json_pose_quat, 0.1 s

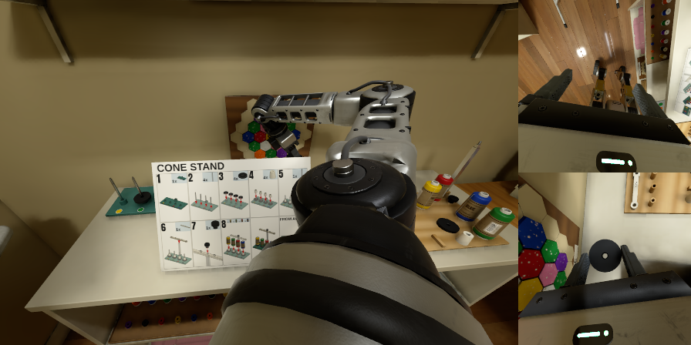R 205 -667 191, -39 -39 -84, -71 71 0, 56. L 339 148 310, 0 0 -100, 0 -100 0, 110. Base. Head -66 35. Camera 76 -81 537, 33 -74 -58, -91 -41 0
{"right": {"position": [0.205, -0.667, 0.191], "rotation": [0.264, 0.367, -0.885, 0.109], "gripper": 0.056}, "left": {"position": [0.339, 0.148, 0.310], "rotation": [0.000, -1.000, 0.000, 0.000], "gripper": 0.110}, "base": [0.000, 0.000, 0.000], "head": [-1.149, 0.619]}

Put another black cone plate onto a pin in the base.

{"right": {"position": [0.206, -0.667, 0.191], "rotation": [0.264, 0.367, -0.885, 0.110], "gripper": 0.047}, "left": {"position": [0.339, 0.149, 0.309]}, "base": [0.038, 0.002, 0.124], "head": [-1.146, 0.619]}
